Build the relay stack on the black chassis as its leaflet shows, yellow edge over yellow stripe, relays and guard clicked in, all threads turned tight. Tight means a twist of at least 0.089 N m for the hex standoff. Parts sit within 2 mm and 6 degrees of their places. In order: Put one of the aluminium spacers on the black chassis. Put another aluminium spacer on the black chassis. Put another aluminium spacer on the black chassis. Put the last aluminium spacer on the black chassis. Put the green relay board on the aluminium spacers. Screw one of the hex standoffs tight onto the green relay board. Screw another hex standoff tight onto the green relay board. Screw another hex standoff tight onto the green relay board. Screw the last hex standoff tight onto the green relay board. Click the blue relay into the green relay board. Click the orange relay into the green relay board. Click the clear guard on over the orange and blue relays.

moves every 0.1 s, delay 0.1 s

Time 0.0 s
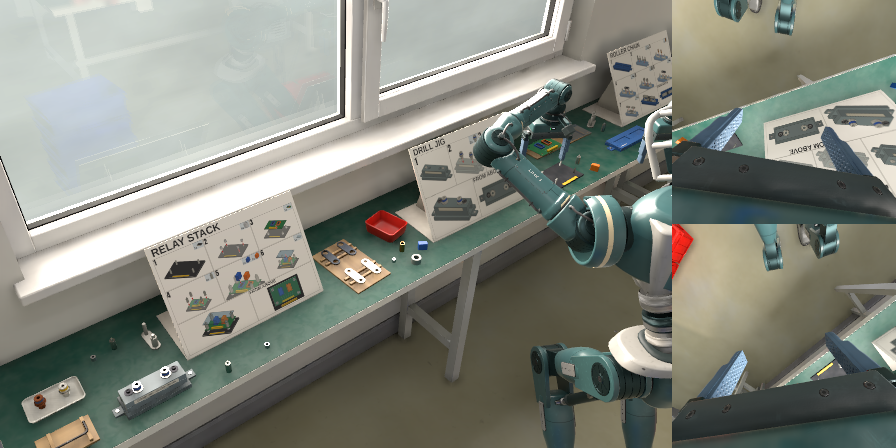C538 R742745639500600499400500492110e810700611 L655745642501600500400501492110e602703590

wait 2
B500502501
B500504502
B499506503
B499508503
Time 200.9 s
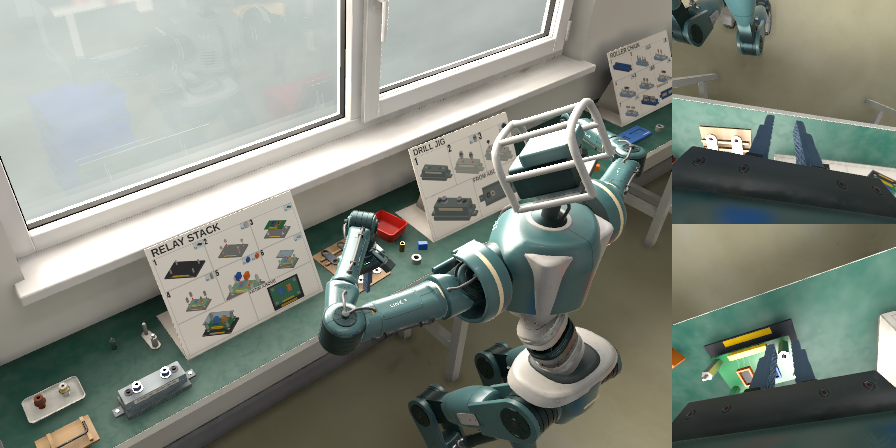C538 R696798699500600500417500445021e711737627 L518776532500600500416500445028e505730459

R500500500500458500500
R501500500500447500500
R501500500501445500500
R500500500501445500500
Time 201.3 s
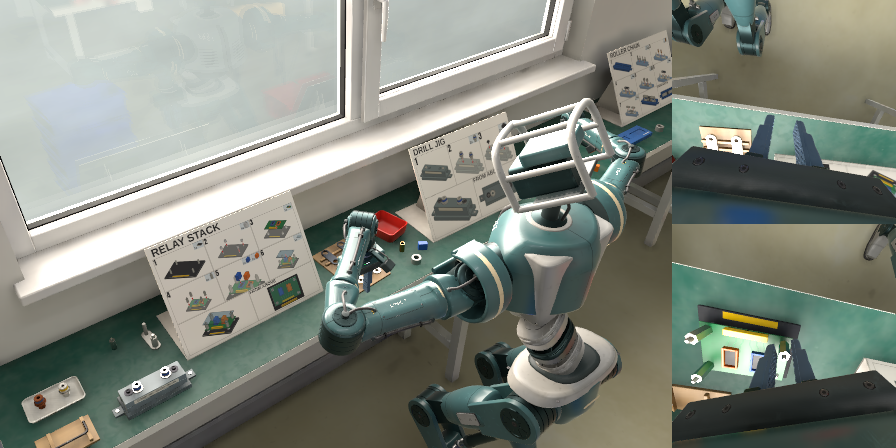C538 R696798699500600500472500404021e711737627 L518777532500600500416500445028e505730459

R500500500501446500500
R500501500501446500500
R500501500501446499500
R500500500501445499500
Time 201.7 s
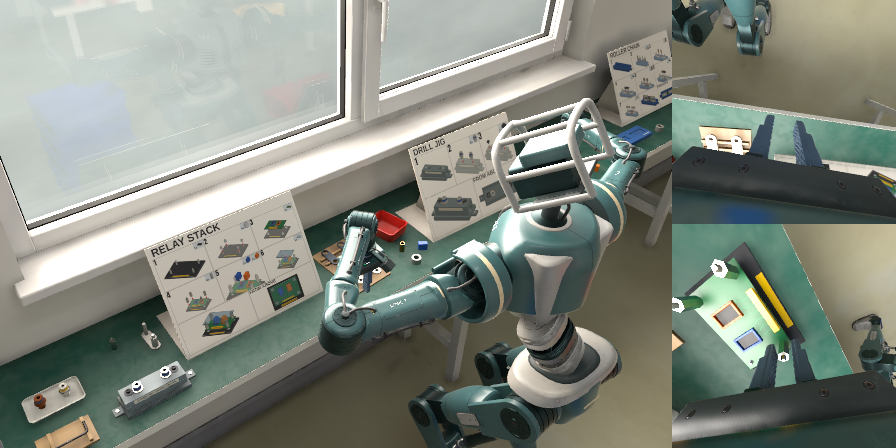C538 R696799699500600500549500413021e711737626 L518776532500600500416500445028e505730459

R500500500500445500500
R500500500500445500500
R500500500501446500500e501497501
R500500500501446500500
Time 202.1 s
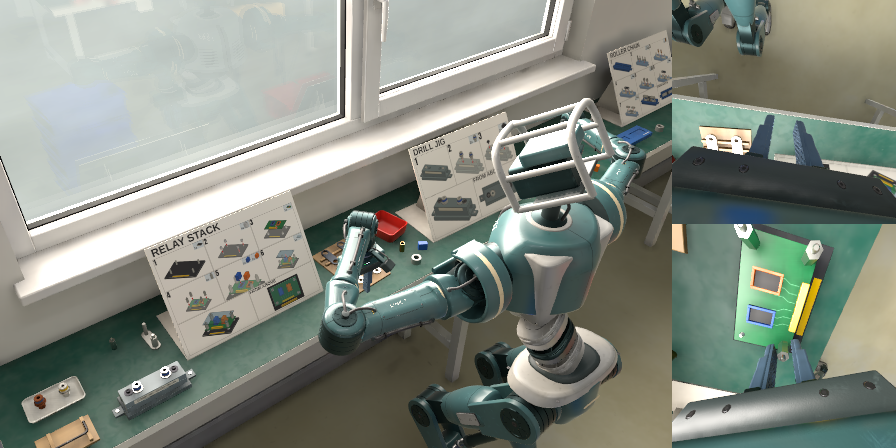C538 R696799699500600500597500476021e711737627 L518776532500600500416500445028e505730459

R500500500501446500500
R500501500501445499500
R500500500501445499500
R500500500500445500500
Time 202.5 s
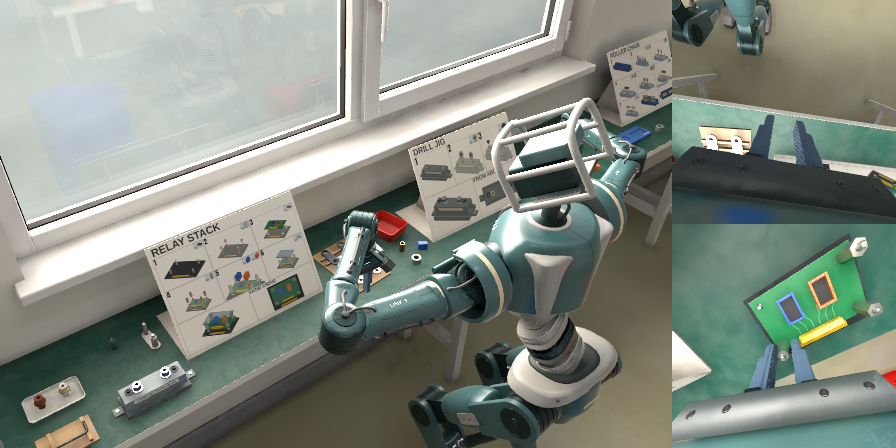C538 R696799699500600500585500553021e711737626 L518777532500600500416500445028e505730459

R500500500500445500500
R500500500501446500500
R500500500501446500500
R500501500500445500500
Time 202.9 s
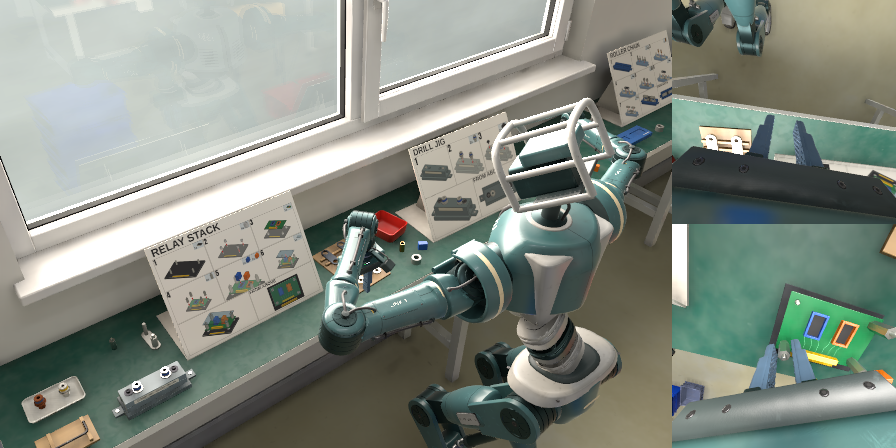C538 R696799699500600500521500598021e712738626 L518776532500600500416500445028e505730459

R500501500500445499500
R500500500501445499500e501497501
R500499500501446500500
R500500500500446500500
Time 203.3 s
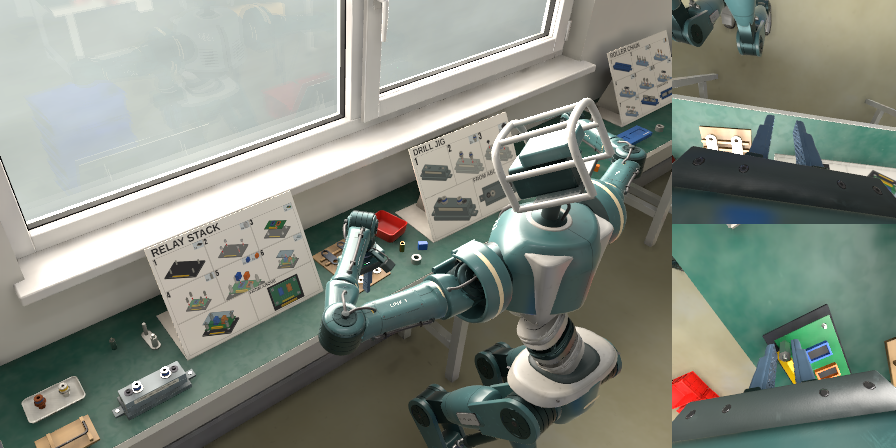C538 R696799699500600500444500583021e711737626 L518776532500600500416500445028e505730459

R500501500500449500500
R500500500500467500500
hold
hold
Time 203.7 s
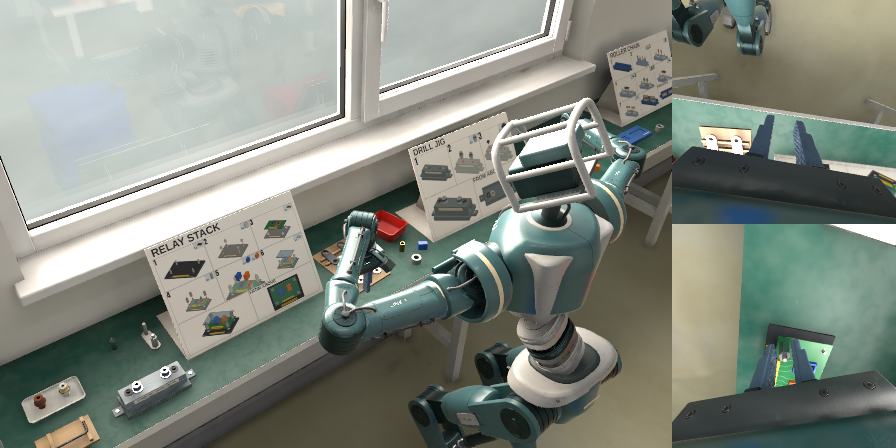C538 R696799699500600499411500546021e711737627 L518776532500600500416500445028e505730459

R500500500500500500479
hold
hold
hold
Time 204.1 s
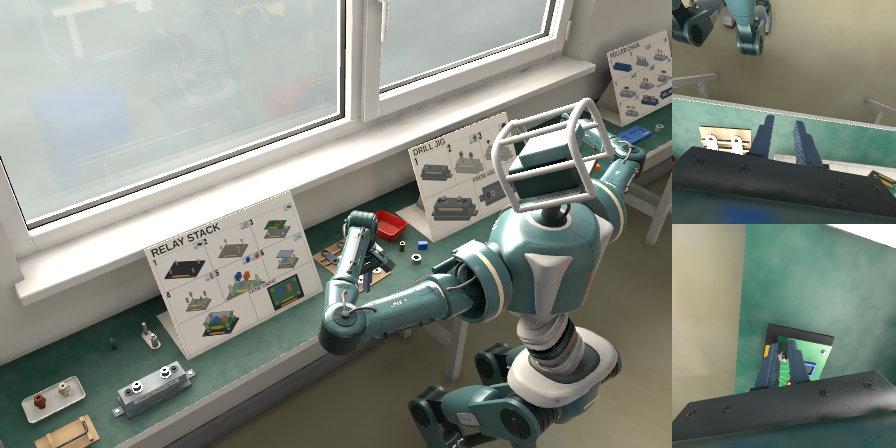C538 R696799699500600500411500546013e711737627 L518777532500600500416500445028e505730459

R501500500500504500500
R501500500500523500500
R501500500500543500500
R501500500500553500500
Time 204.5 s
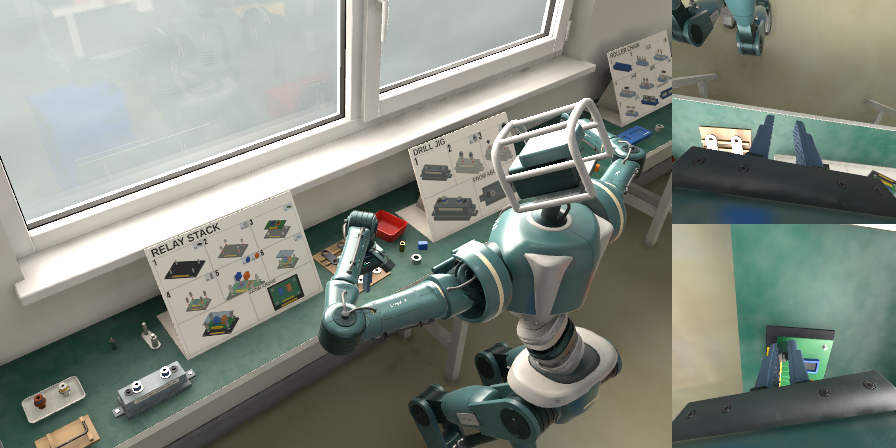C538 R696799699500600500430500572012e711737627 L518777532500600500416500445028e505730459

R501500500499554500500
R501500500499554501500
R501500500500555500500
R501500500500555500500e501497500
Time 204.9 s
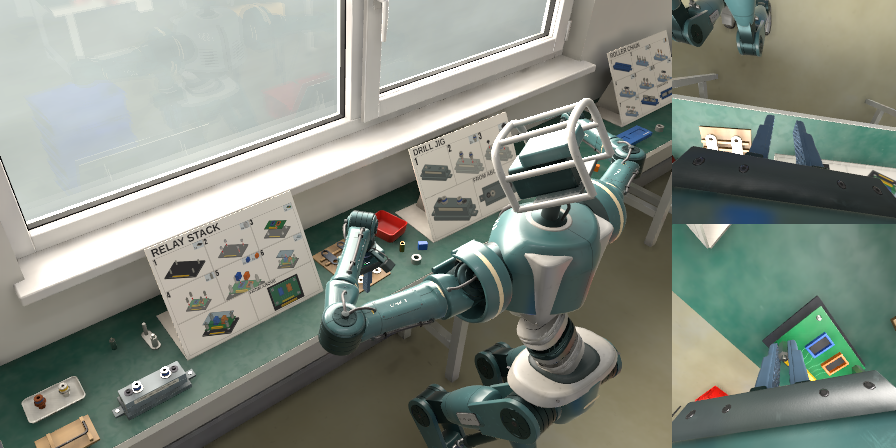C538 R696799699500600500503500600012e711738627 L518777532500600500416500445028e505730459

R501500500499555500500
R501500500499555500500
R501500500500555500500
R501500500499554500500
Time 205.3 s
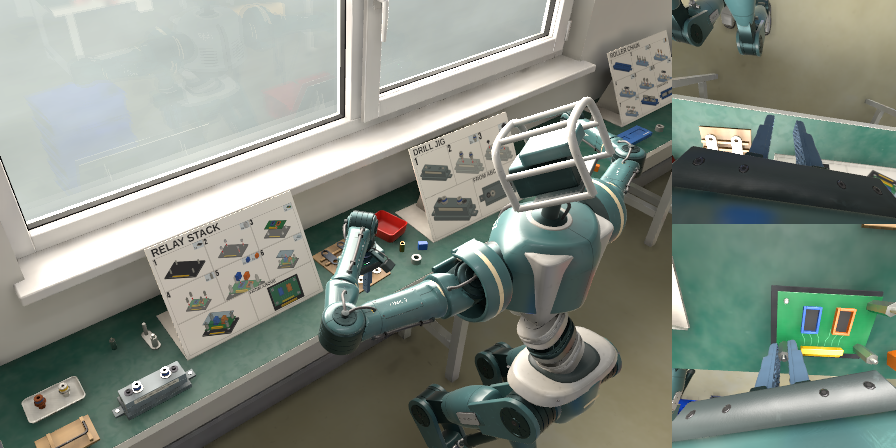C538 R696799699500600500575500567012e711737626 L518777532500600500416500445028e505730459

R501500500499554501500
R501500500500555501500
R501500500499555500500
R501500500499555500500
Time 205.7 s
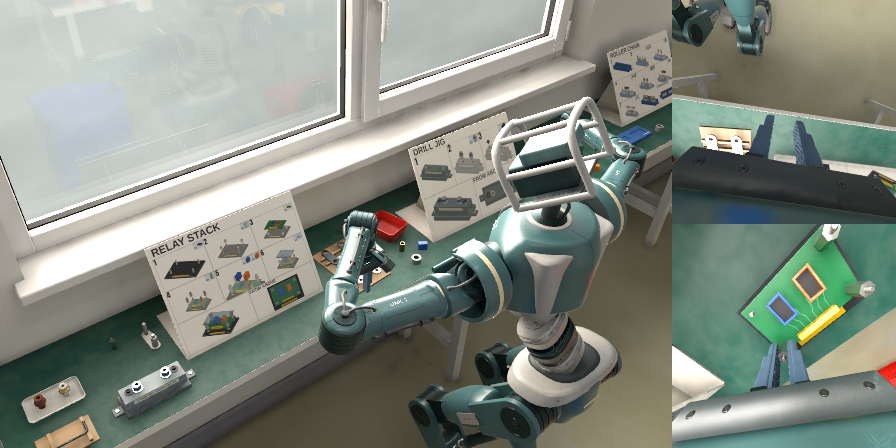C538 R696799699500600500600500492012e711737627 L518777532500600500416500445028e505730459

R500500500499554501500
R500500500500555501500e501497500 Le501500500
R500500500499555501500
R500500500499554501500
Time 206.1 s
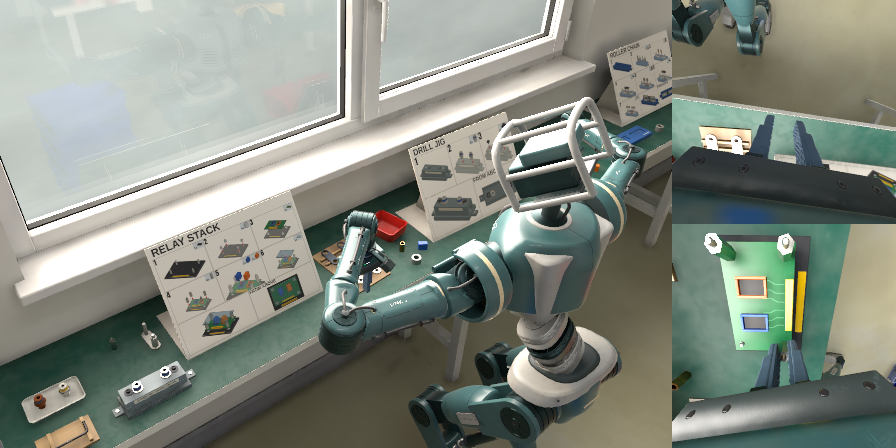C538 R696799699500600500564500423012e711737627 L518777532500600500416500445028e505730459

R500500500500554501500
R500500500500555500500
R500500500499555501500
R500500500499554501500
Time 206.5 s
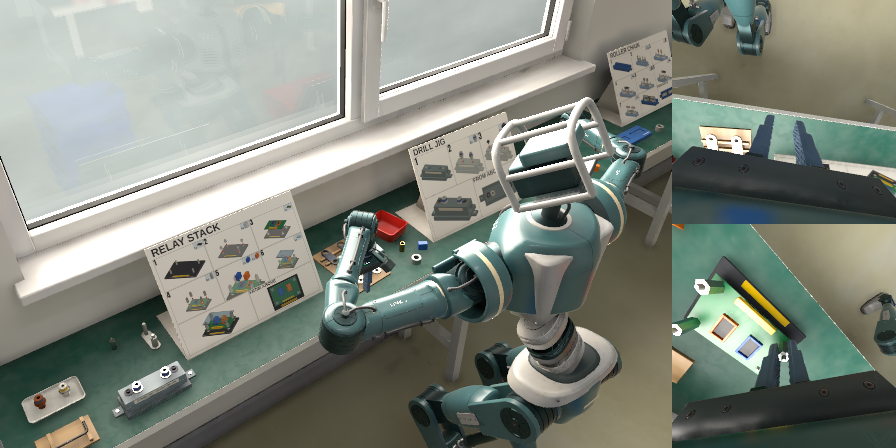C538 R696799699500600500488500401012e711737627 L518776532500600500416500445028e505730459

R500500500499554500500
R500500500499555500500
R500500500500551501500
R500500500500533501500
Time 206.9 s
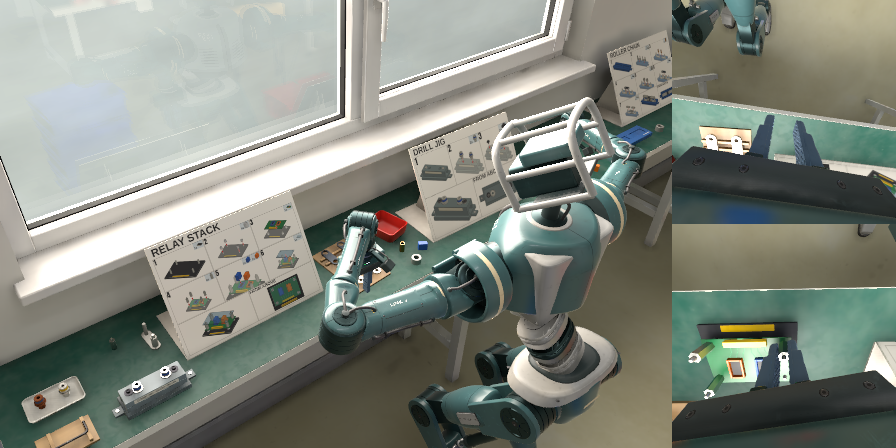C538 R696799699500600500422500438012e711738626 L518777532500600500416500445028e505730459

hold
hold
hold
R500500500499500500510
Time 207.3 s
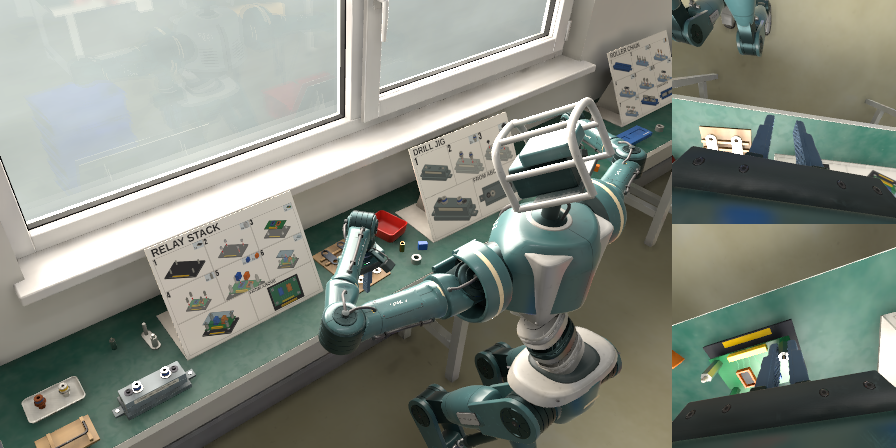C538 R696799699500600500415500447012e711738626 L518777532500600500416500445028e505730459

R500500500499500500509
R500500500
hold
R500500500501488500500
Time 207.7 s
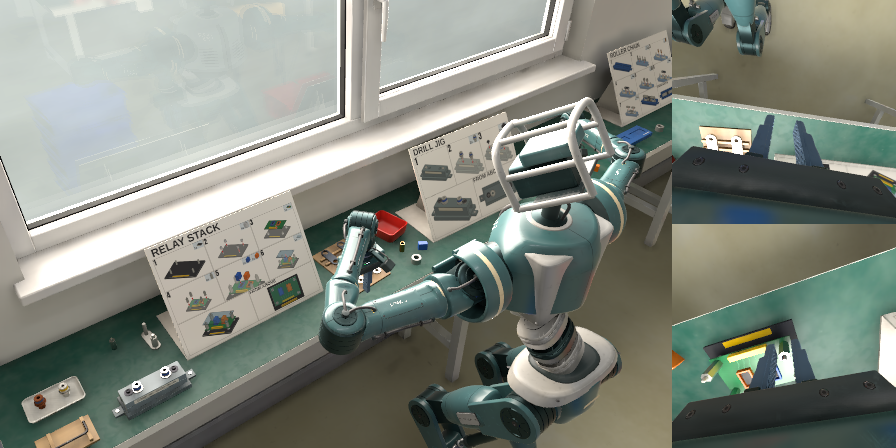C538 R696799699500600499415500447021e711738627 L518776532500600500416500445028e505730459

R500500500501467500500e502497500
R500500500500451500500
R500500500500446500500
R500501499500445500500
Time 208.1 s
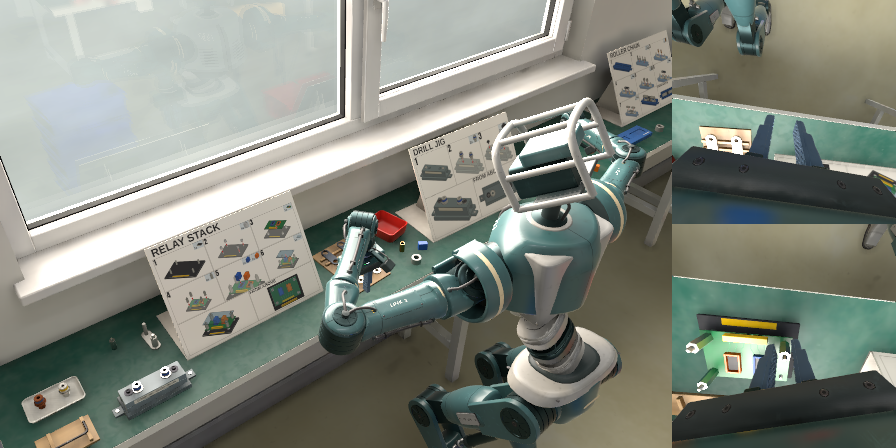C538 R696799699500600499462500407021e711737627 L518777532500600500416500445028e505730459

R501500500501446500500
R500500500501446500500
R500500500501445500500
R500500500501445499500
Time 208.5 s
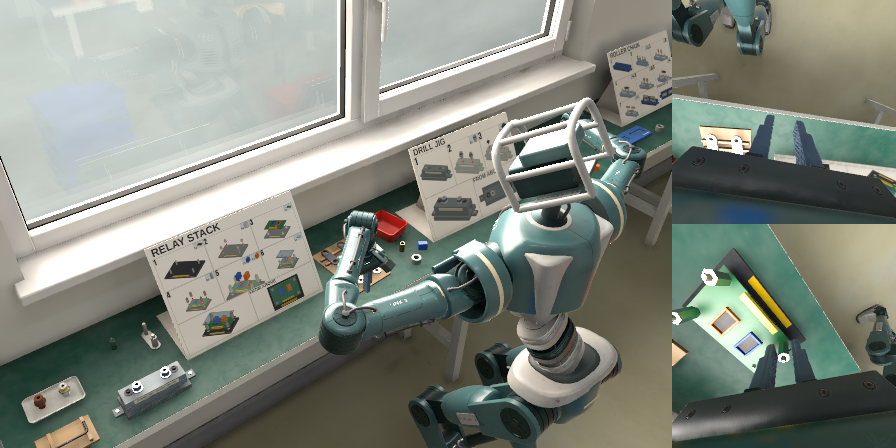C538 R696799699500600500540500408021e711737626 L518776532500600500416500445028e505730459

R500500500501445499500
R500500500500445500500
R500500500500446500500e500497501
R500500500501446500500
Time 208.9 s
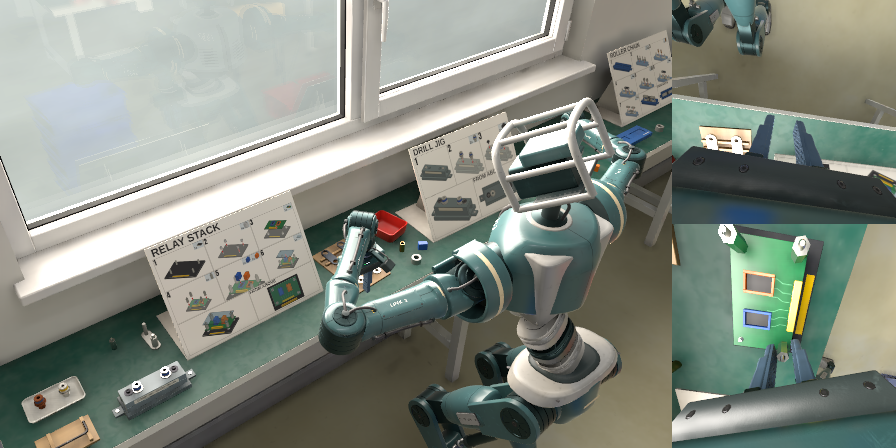C538 R696799699500600499594500466021e711737627 L518777532500600500416500445028e505730459

R500499500501445500500
R500500500501445500500
R500501501501445500500
R500500500501446499500
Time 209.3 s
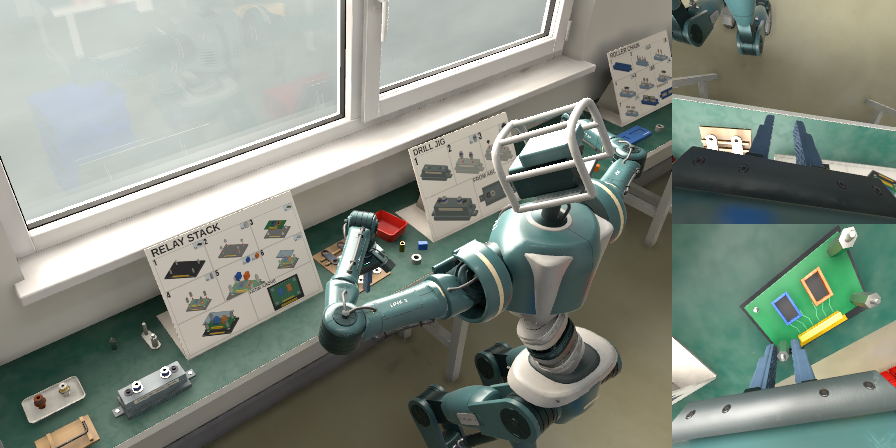C538 R696799699500600500590500544021e711737626 L518776532500600500416500445028e505730459

R500500500500446499500
R500500500500445500500
R500500500500445500500
R500500500501446500500
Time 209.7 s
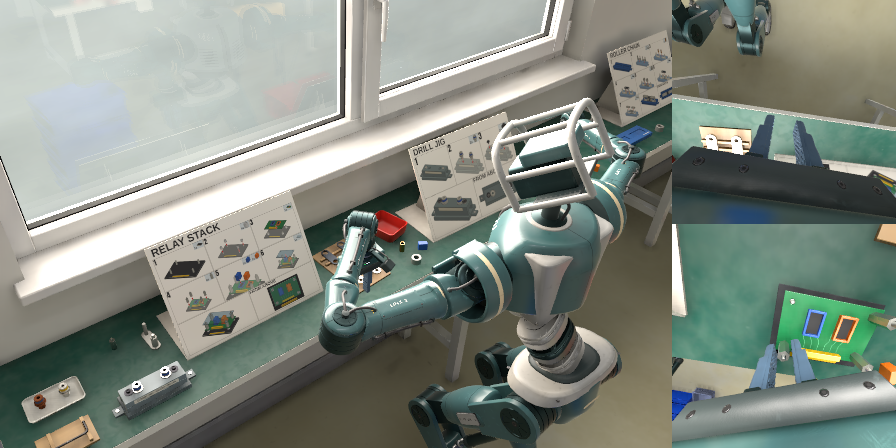C538 R696799699500600499530500595021e711738627 L518776532500600500416500445028e505730459

R500500500501445500500
R500500500501445500500e501497501
R500500500500446500500
R500500500500446500500
